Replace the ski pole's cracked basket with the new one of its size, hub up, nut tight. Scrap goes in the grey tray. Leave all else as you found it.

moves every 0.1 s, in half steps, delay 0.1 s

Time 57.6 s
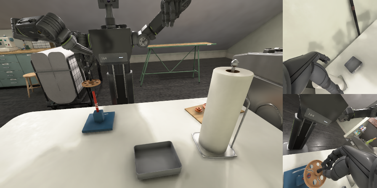C527 R436538404500600501575500567019t513523604i521556606m505552605r491536547l482535543e361496429 L525496392500600500496500600081t513510603i520411604m505410605r492466568l482466571e559465482

Ll500499494
R492492500498510499500 Ll500500498
R476474490498532499500
R454460480498556499500
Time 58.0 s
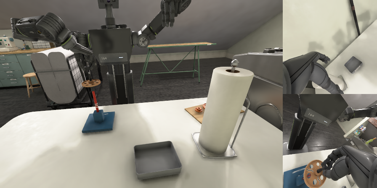C527 R436538404500600501575500566019t513523604i521556606m505552605r491536547l482535543e360496429 L525496392500600500496500600081t513511603i520411604m505410605r492466556l482467551e559465482

R434458468498572499500e434484555
R419464460498582499500t501511497i498490497e430486562
R412472456500586500500t501513497i497489497e431490567
R411476454501588498500t501514496i497488496m500498500e437492566
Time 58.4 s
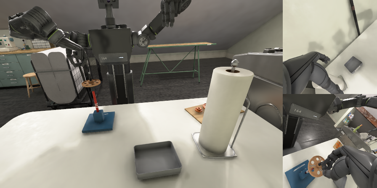C527 R427532400500600499593500536019t513523604i521556606m505552605r491536547l482535543e351493437 L525496392500600500496500600081t513511603i520411604m505410605r492466556l482467550e559466482

R409480454500588500500t502514496
R409480454500586500500
R409482454500586500500
R411482454498584499500
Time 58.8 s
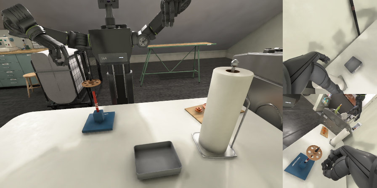C527 R412529392500600500599500487018t512523604i520556605m505552605r491536547l482535543e341492448 L525496392500600500496500600081t513511603i520411604m505410605r492466556l482467550e559466482

R418482458498578501500
R434486466498564501500e484492531
R458490479499540502500
hold
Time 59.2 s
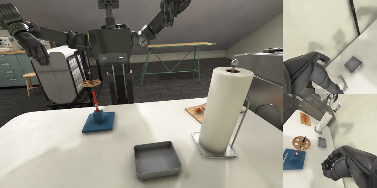C527 R399526384500600500584500446018t512523604i520556605m505552605r491536547l482535543e336493455 L525496392500600500496500600081t513511603i520411604m505410605r492466556l482467550e559466482

R494496498499508502500t502512497i498490497m501499499
R499498502t502509498i499492498m501500500
Ri499491498
Ri499490497
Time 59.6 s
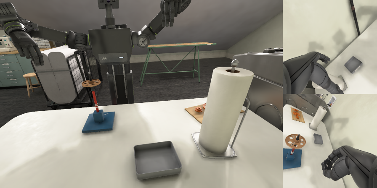C527 R397526383500600500579500439019t513523604i520556606m505553605r491536547l482535543e335492456 L525496392500600500496500600081t513511603i520411604m505410605r492466556l482467550e559466481

Rt501509498i498490497
L503498503
L513496505499498502500
L528494511497496503500e511506515
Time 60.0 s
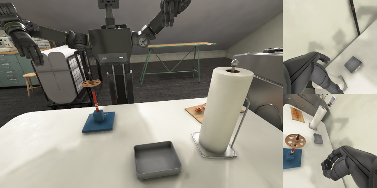C527 R397526383499600500579500439019t512523604i521556606m505553605r491536547l482535543e335492456 L525496392500600500496500600081t513511603i520411604m505410605r492466556l482467550e559466482

L545492518495492505500e515510529
L562492524494488507500e522516541
L579492531493486511500e528524551
L591496538492486514500e534534559
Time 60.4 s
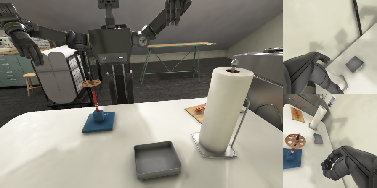C527 R397526383500600500579500439019t512523604i520556606m505553605r491536547l482535543e335492456 L531495394498600498492502600081t513511603i520411604m505410605r492466556l482467550e562467486

L599504542491486518500e539546564
L599516547493486521500e543558565
L595528548492488525500e544572561
L583540544492492529500e544584555
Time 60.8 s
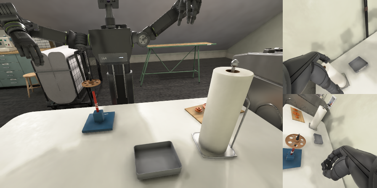C527 R397526383500600500579500439019t512523604i520556606m505553605r491536547l482535543e335492456 L546496400488599493484505599081t513511603i520411604m505410605r492466556l482467550e568474496

L565554536491498533500e542598544
L541566523491506535500e540608527
L513574507491514535500e536612505
L478574490491524535500e531614485
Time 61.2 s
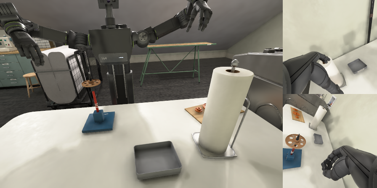C527 R397526383500600500579500439019t512523604i520556606m505553605r491536547l482535543e335492456 L558503406471595487480507598081t513511603i520411604m505410605r492466556l482467550e576490504

L443570475491532533500e524608455
L407560461491540529500e518600432
L376546453490548522500e507590411
Re502496499 L351528453488554513500e497568394
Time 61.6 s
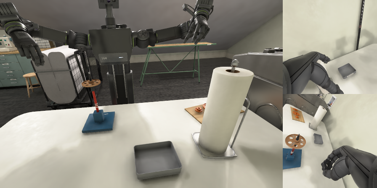C527 R397526383499600500579500439019t512523604i520556606m505553605r491536547l482535543e335492456 L551515403451587488494510599081t513511603i520411604m505410605r492466556l482467550e580507500

Re502496499 L334512457486558505500e487542383
Re502500499 L319496465485560496500e478512377
Re503500497 L312486476485560488500e471484375
L319482488485558479500e462458385
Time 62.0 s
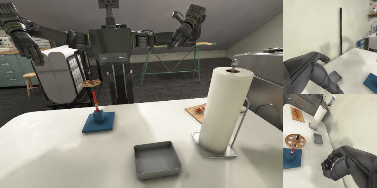C527 R397526383499600500579500439019t512523604i520556606m505553605r491536547l482535543e335491456 L526518395445583499523517596081t513511603i520411604m505410605r492466556l482467550e579517482

L334482502484554473500e458436398
L352484511484550467500e455424412
L374488517484542465500e453416428
L396492520485536461500e451408444
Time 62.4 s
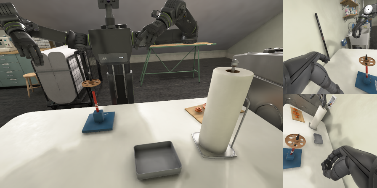C527 R397526383499600500579500439019t512523604i520556606m505553605r491536547l482535543e335491456 L499516394458590508554518582081t513511603i520411604m505410605r492466556l482467550e573508465

Rt503510498 L418496520485530461500e452408461
L439498519485524461500e453410473
L457498516486520465500e458418485
L472498513488514468500e463428492
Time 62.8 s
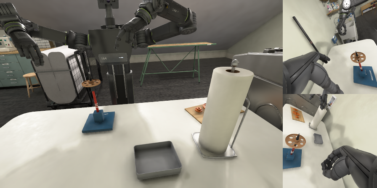C527 R396526383499600500579500439019t513523605i520556606m505553605r491536547l482535543e335491456 L484516396480598506572511569081t513511603i520411604m505410605r492466556l482467550e565494457

L481500510491510473500e468438498
L490500508493506480500e473452499
L495500505496504484500e481466501
L499498504496502491500
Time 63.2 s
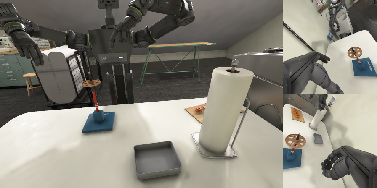C527 R396526383499600500579500439019t513523605i520556606m505553605r491536547l482535543e335491456 L481516398496600502577502563081t513511603i520411604m505410605r492466556l482467550e560483456

hold
hold
hold
hold
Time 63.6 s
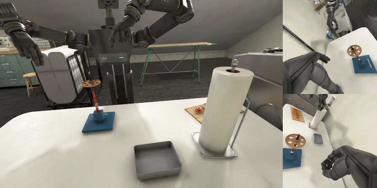C527 R396526383499600500579500439019t513523605i520556606m505553605r491536547l482535543e335491456 L481516398500600500578500563081t513511603i520411604m505410605r492466556l482467550e558481457

Rt501510497
L501500504
L500498506
hold
hold
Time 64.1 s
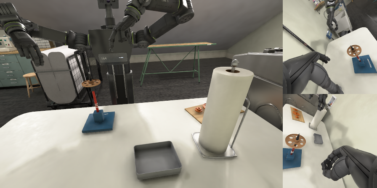C527 R396526383499600500579500439019t513523604i520556606m505553605r491536547l482535543e335491456 L481516398500600500578500563081t513511603i520411604m505410605r492466556l482467550e558481457

hold
hold
L476510506500506500500t500495501i500508501m500505500
L448524509500514500500t500490501i500513501m500511500
L414538515500522500500t500489501i500514501m500512500
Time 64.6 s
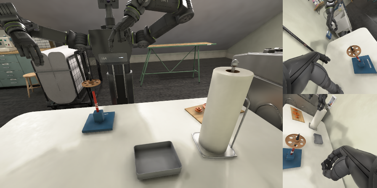C527 R397526383499600500579500439019t513523604i520556606m505553605r491536547l482535543e335491456 L479517399500600500579500561081t513508604i520416605m505413605r492466556l482467550e558481457

L392546517500526500500t500487500i500511500m500512500e441492441
L377552520500528500500t500493500i500504500m500505500e426490435
L370556522499530502500t500495500i500503500m500505500e415494430
L374556523499530502500t500495500i500502500e412502432
